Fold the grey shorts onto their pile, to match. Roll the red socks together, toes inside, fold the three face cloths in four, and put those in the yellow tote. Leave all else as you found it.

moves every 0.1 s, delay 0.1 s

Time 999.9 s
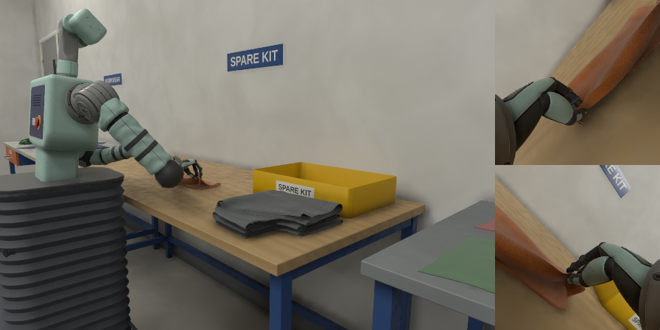C509 R444569628545581537563442552000t512530606i521542605m502542607e436547529 L406578665513599511424517437002t513466603i516452604m503451604e310551658

L500498500i501514494m501506498
hold
L500497499i501515494
Lm500507497
hold
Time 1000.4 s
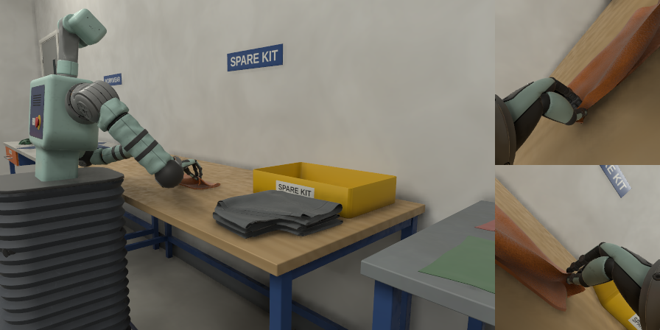C509 R444569628545581537563442552000t512530606i521542605m502542607e436547529 L406577665513599511424517437002t513466603i516451604m504451604e310551658

Lt503478490
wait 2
R500498499499500501500 L499497500501500499500t503478489i501516493
R501497499498500503500 L500494501502500498500m501507497
R502496499496500505500 L500492501502500497500
R503496499495500506500e506494504 L500490502503500497500
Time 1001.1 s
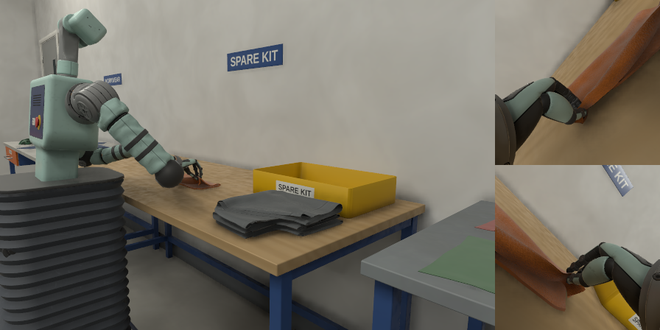C509 R444569628543583536564444553000t512530606i521542605m502542607e436547529 L407576665515598512425519437002t512466603i513451604m503452604e310551658

R504496500495500507500 L501489503503500497500
R505496500494500507500 L502489503503500497500
R505495500494500506500 L502490504503500497500
R505496501495500506500 L502491504502500497500e501495505
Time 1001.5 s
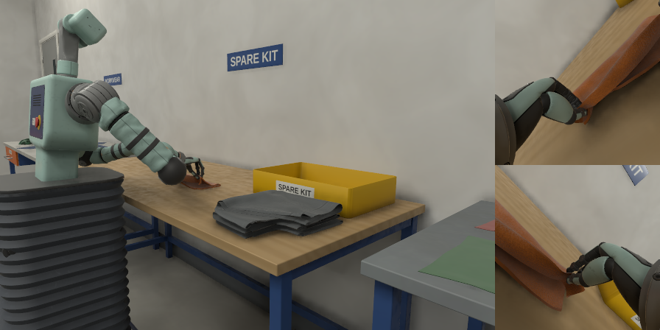C509 R446568628535589529569455557000t512530606i521542605m502542607e438545531 L408572666519597516425525438002t512466603i513451604m504451604e309551658

R506496501495500506500 L502491505502500498500
R507496501495500505500 L502491505502500498500
R506497501496500504500 L502493505502500498500
R505497501498500503500 L501494504
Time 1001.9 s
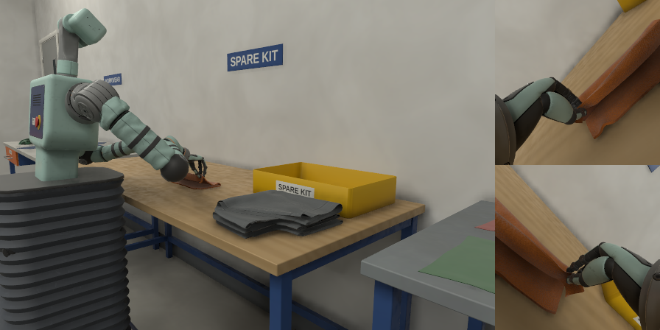C509 R448567629526594522572466560000t512530606i521542605m502542607e440543533 L409569669523596518426529439001t512465603i514451604m504452604e310549660

Lm500507497
hold
hold
hold
R503496499499500500500 L501496503
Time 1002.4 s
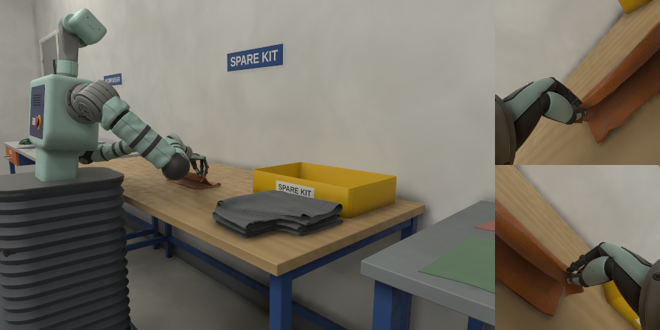C509 R449566629523595520573469561000t512530606i521542606m502542607e440542534 L410568669524595519426530439001t513465603i514451604m504452604e310549661

R505494501498500501500 L503493505499499501500
R506491503498501502500 L506490507499499502500
R508489504498501502500 L508487509499500502500
R509489505498500502500 L509486509498500502500
